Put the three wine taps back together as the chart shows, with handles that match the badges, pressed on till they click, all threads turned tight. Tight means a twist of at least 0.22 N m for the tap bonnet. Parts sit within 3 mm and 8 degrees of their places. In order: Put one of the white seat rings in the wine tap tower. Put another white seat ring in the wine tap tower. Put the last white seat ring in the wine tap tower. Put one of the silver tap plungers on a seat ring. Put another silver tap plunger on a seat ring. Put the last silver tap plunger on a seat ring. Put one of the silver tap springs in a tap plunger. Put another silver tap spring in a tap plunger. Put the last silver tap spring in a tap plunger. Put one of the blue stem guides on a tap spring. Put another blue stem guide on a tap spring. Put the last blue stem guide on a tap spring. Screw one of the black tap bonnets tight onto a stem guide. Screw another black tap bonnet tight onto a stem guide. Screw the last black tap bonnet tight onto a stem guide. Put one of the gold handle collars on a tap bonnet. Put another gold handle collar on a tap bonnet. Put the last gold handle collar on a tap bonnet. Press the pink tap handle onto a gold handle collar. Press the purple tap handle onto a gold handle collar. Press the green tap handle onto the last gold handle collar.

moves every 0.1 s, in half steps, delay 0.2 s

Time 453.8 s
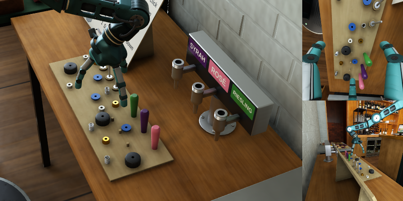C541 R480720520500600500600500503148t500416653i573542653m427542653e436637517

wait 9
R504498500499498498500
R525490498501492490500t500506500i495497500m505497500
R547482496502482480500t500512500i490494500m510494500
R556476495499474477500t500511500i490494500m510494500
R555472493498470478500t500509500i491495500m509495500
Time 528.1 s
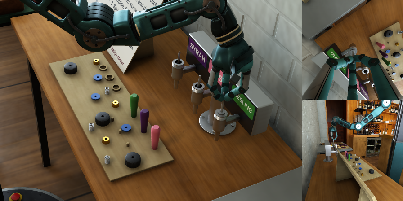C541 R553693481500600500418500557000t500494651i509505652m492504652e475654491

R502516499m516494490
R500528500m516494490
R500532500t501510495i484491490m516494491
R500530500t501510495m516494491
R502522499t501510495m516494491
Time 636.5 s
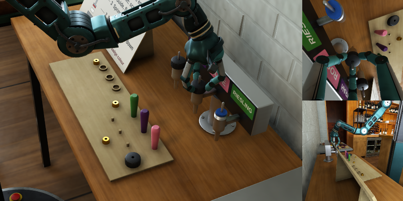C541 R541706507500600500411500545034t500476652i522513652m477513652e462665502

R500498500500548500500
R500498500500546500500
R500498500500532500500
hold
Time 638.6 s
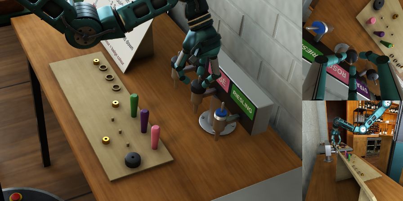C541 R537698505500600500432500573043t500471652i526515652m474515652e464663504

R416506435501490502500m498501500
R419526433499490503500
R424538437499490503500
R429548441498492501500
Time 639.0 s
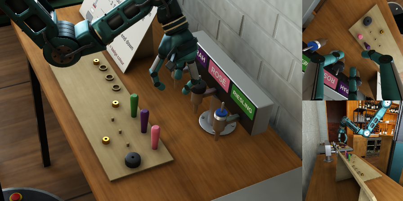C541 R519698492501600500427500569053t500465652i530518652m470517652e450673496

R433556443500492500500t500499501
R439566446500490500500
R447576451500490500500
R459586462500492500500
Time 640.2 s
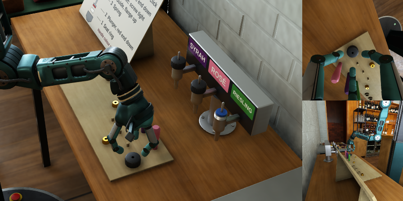C541 R498731474500600500419500558054t500464653i531518652m470517652e419683490

R500522500
R500542500
R500548500
R500542500
R500530500
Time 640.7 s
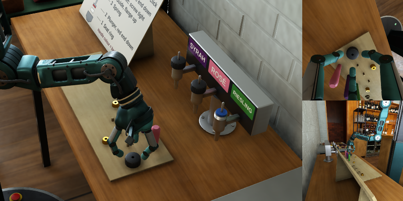C541 R498737474499600500419499558054t500464653i531518652m470517652e419683490

R500518500
R500508500
hold
hold
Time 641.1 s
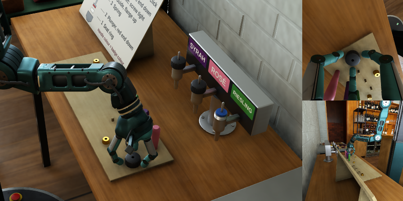C541 R498743474499600500419500558054t500464653i531518652m470517652e418683490

hold
Rt500506500i495497500m504498500
Ri491495500
Rt500506500i496498500m504498500
Rt500506500i496498500m504498500
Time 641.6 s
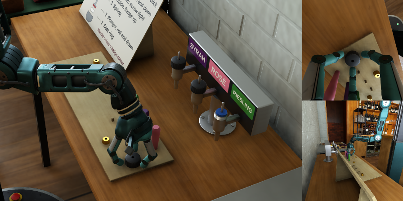C541 R498743474500600500419500558046t500469653i527515652m472516652e418683490

Ri497498500m504498500
Rt500501500i499500500m501499500
Rt500505498i494496498m505497498
Rt500509496i488493495m511494495
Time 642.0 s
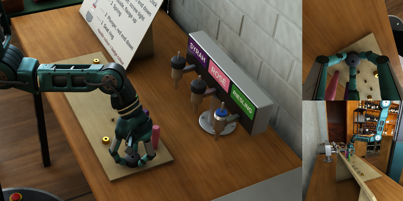C541 R498743474500600500419500558039t500473653i524514653m475514652e418683490

Rt500512495i485491493m514492494
hold
Ri487492494m512493495
hold
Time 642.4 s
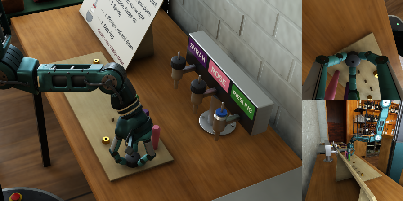C541 R498743474500600500419500558036t500475652i523513652m477513651e418683490

hold
R503472501500498500500
R506440501500494500500
R520416502502490499500
R534404505500488500500
R553402509500486500500
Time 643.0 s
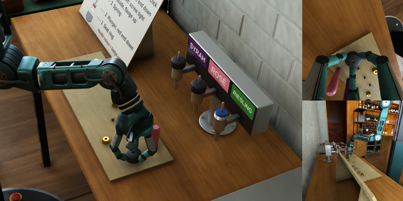C541 R499735474500600500417500556036t500475652i523513652m477513651e420683490

R567410512500484500500i486491493m513492494
R577418510500484500500t500510496i487492494m512493495
R581422512500484500500
R584426513500486500500
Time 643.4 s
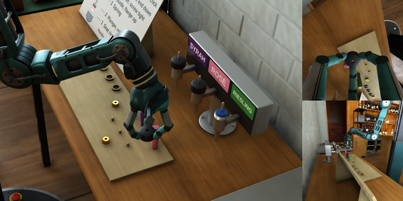C541 R511715476500600500412500547036t500475652i522513652m477513651e436679489

R587430513500486500500
R591434513500486500500
R594438514500484500500
R597444514500486500500t500511495i486491493m513492494
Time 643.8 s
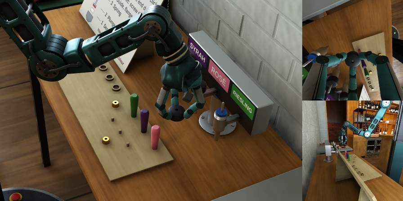C541 R529700478500600500407500537036t500475652i523513652m477513651e456670488

R594454514502486499500t500513495i484490492m515491493
R570482510501490497500t500514494i482489491m517490492
R542510506501494497500t500515494i481489490m518489492
R517518504
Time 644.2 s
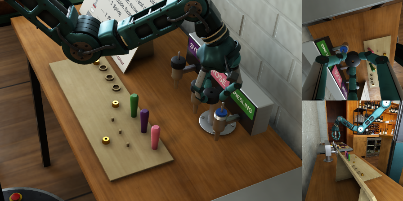C541 R549689481499600500404499527035t500475652i522513652m477513651e473656488

R504510500t500512495i484490492m515491493
Rt500510496i487492494m512493495
Ri487492494
Ri487492494
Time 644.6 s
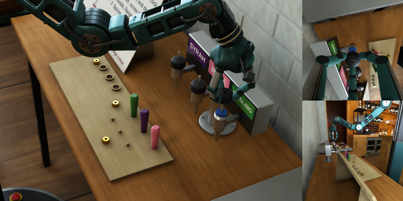C541 R553691482500600500403500525035t500475652i522513652m477513652e473656488

Ri487492494
hold
hold
R500514500
R500526500
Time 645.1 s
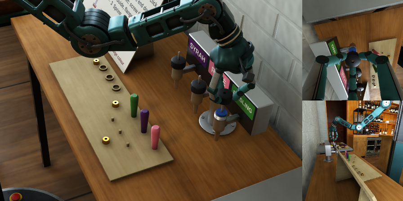C541 R553692481500600500403500525035t500475652i523513652m477513652e473656488

R500530500
R500524500
R500520500
R500516500
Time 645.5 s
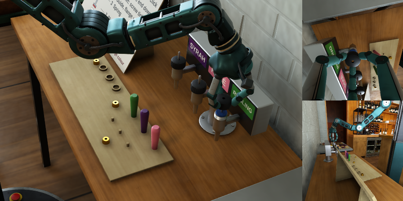C541 R553697481500600500403500525035t500475652i523513652m477513652e472657488

hold
R500502500
hold
hold
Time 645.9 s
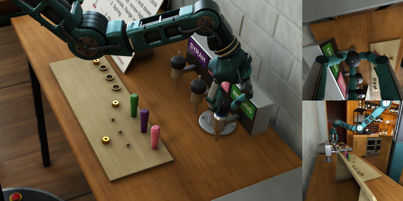C541 R553699481500600500403500526035t500475652i523513652m477513652e472658488

R500518500
R498534501
R498532501
R500516500500504500500
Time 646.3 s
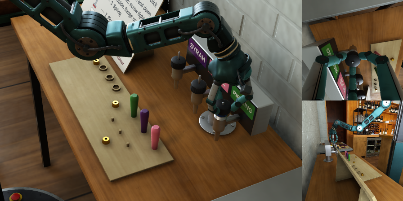C541 R553703482500600500403500526035t500475652i523513652m477513652e471658488

R500506500500528500500
R498502501500554500500t500512495i485490492m513492494
R499502503498568501500t500514495i483489492m515491493
R501502502498570501500t500515494i481488490m517490492
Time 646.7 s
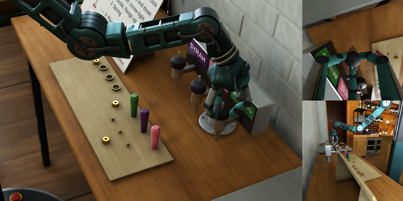C541 R553705481501600501410500544035t500474652i522513652m477513651e472658490

R499502503500570500500i481488490
R498502501500566500500i481488490m517490492
R501502502498544501500i482488490
Ri482488490
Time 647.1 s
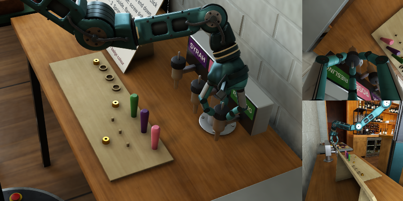C541 R553705481501600501442500581035t500475652i522513651m477513651e476652493

Ri481488490
Ri482488490
Rt500512495i486490493m513492494
Rt500504498i495497498m504497498
R501500502t500499500i501500500m499500500
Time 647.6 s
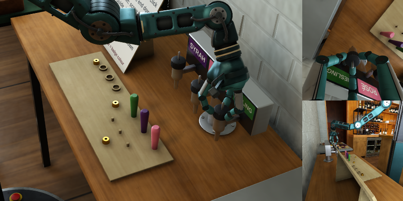C541 R553705481500600500448500585037t500474652i523513652m477513651e478650494

Rt500499500
R503500498500498500500t500498500i501501500m499501500
R520500475500484500500t500498500i502501500m498501500
R535502459500470500500t500496500i503502500m496502500
R525500491502464499500t500497500
R500500540502462499500i499499499
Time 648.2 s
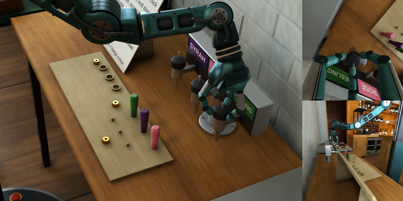C541 R555705479500600500442500581045t500471652i528516653m474515651e480648491

R480502570500462500500m501500500
R472500572501464497500i495497499
R471500528501478497500i492496498
R467502474500492500500t500499500i495497499
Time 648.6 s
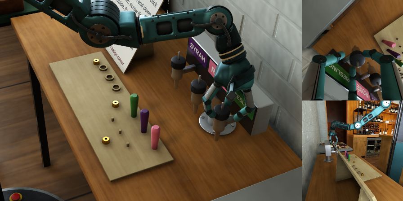C541 R555705485500600500422500562051t500469652i533519653m473516651e474654494

R461502439i499500500m500500501
R457504433
R490502459t500508498
R537498488i501501500m499500500
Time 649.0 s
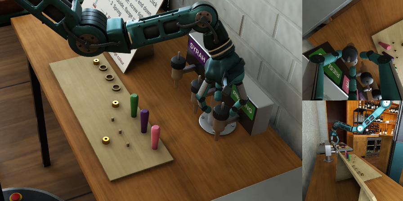C541 R549705481501600500417501556050t500462653i526515652m473515652e468661490

R567498497t500501500
R575500495m505497498
R538502511m507496498
R491500539t500499500
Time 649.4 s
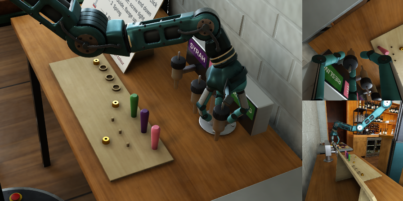C541 R555705479500600500417500556050t500468652i527516652m468518653e477651489

R466498562i499499500m501500500
R464498570
R470500531i493496499
R471504476m499501500
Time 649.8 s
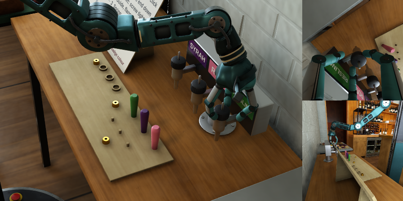C541 R554705485500600500418500557051t500467652i533519653m473515652e474655494

R465504442i499500500
R458506430
R486504456t500508499
R536496486
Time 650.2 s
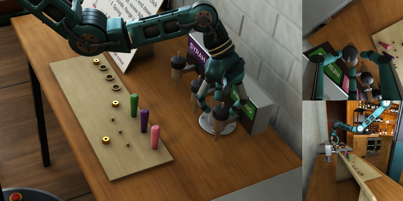C541 R549705482501600500417501556052t500462653i527516652m472516652e468661490

R568496499t500501500m501499500
R575498499t500499500
R537502514m507496499
R491500539m503498500
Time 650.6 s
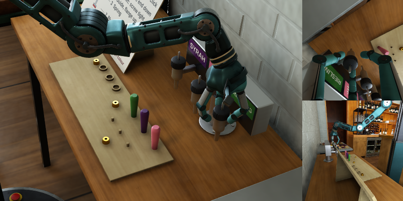C541 R555705478500600500417500556051t500468652i528516652m468519653e477651489

R468498561m501500500
R466498569
R470500531i493496499
R469504477i496498499
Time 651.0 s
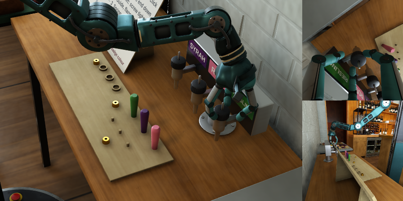C541 R554705485500600500418500557052t500467652i533519653m472516652e474655494

R463506443i499500500m499500500
R458506430
R488504455t500507499
R536496486
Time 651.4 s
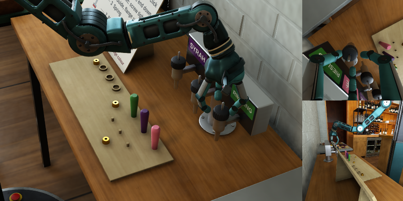C541 R549705482501600500417501556052t500461653i528516652m472516652e468661490

R568498499t500501500
R575500499m506497499
R537502514t500499500m507496498
R491500539m503498499
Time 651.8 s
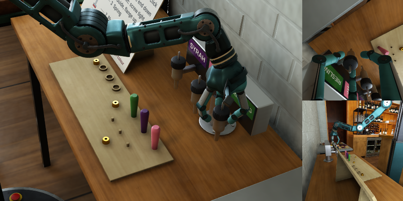C541 R555705478500600500417500557052t500468652i528516652m467519653e477651489

R466498562i499499500
R466498574i496498499m499500500
R483500556i494496499
hold
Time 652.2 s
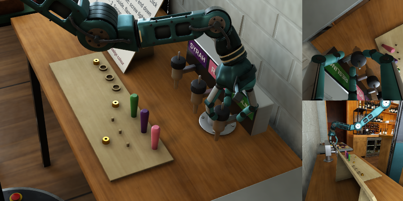C541 R554705485500600500418500557053t500467652i533519653m472516652e474655494

Ri499500500m500500501
hold
hold
hold
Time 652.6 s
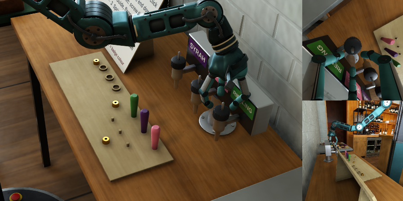C541 R554706490500600500418500557050t500467652i528516652m471517652e473655495

R498498504
R499500503
hold
R499500498
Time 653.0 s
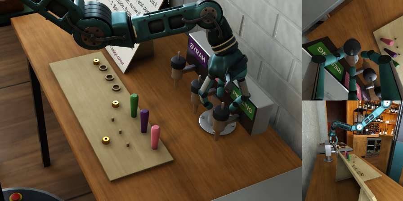C541 R553705490500600500418500557050t500467652i528516652m472516653e473656495

hold
hold
R485500476
R472500452
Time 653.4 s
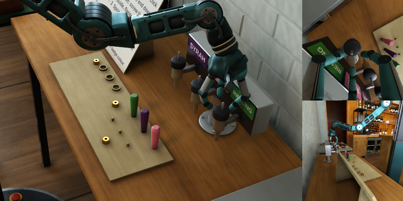C541 R553705490500600500418500557050t500467652i528516652m472516653e473656495

R461500439
R457504440t500506499
R491502463t500509499
R540498489t500505499
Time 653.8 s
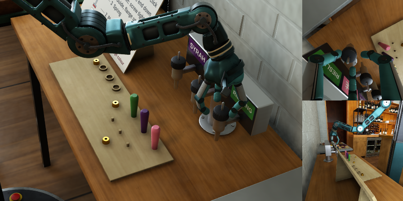C541 R548705481501600500418500557053t500461653i528516652m472516653e467662490

R570498498t500501500
R573500496t500499500m503498499
R535502513m506497498
R490500540
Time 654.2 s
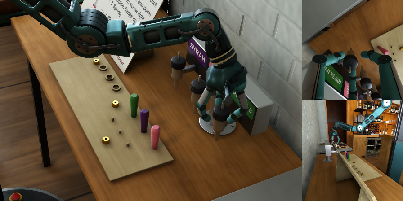C541 R555705478500600500418500557052t500468652i528516652m467519654e477652489

R466498562m501500500
R466498569
R471500528i495497499
R471502473
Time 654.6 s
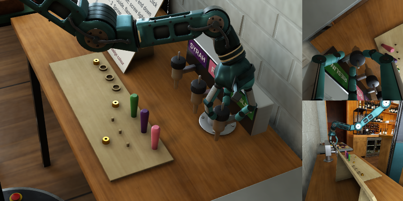C541 R554705485500600500418500557052t500467652i532518653m472516652e473655494

R464504440i499500500
R457506433
R488504458t500507499
R536496486t500505499
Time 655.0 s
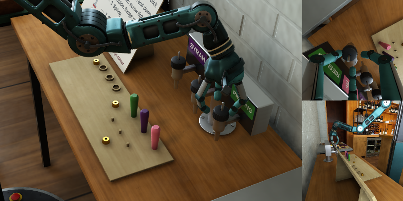C541 R549705482501600500417501556053t500461653i528516652m471517653e467662490

R568498499t500501500
R574500498
R537502514t500499500m506496498
R491500539
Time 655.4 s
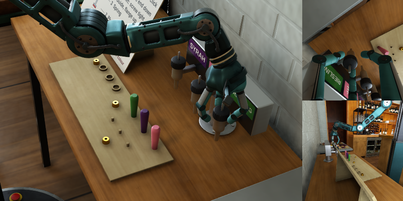C541 R555705478500600500417500557052t500468652i529516653m467519654e477652489

R466498562m501500500
R465496568
R469498529i494496498
R469504474i497498499
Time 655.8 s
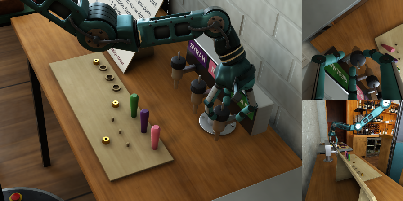C541 R554705485500600500418500557052t500467652i532519653m472516652e474655494

R464506440i499500500
R458506430t500505499
R486504456t500508499
R536496486t500505499
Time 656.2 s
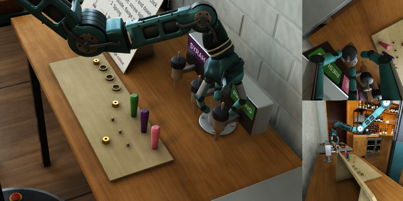C541 R549705482501600500417501556053t500461653i528516652m471516653e467662490

R569496501t500501500
R575500499t500499500
R535504513m506496498
R490500537m502499499
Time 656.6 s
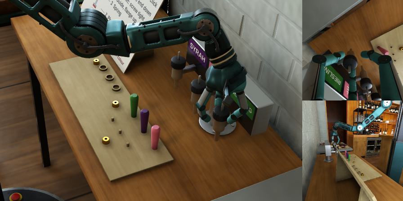C541 R555705479500600500417500556052t500468652i528516653m468519653e477652489

R468496561
R465496568
R469498529i494496498
R471504476i497498499
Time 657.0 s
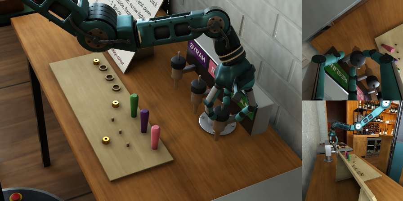C541 R554705485500600500418500557052t500467652i532519653m472516652e473655494

R463506443i499500500
R458506430500500504500t500505499
R486504452500494504500t500509498
R536496486500484500500t500506499i501500500
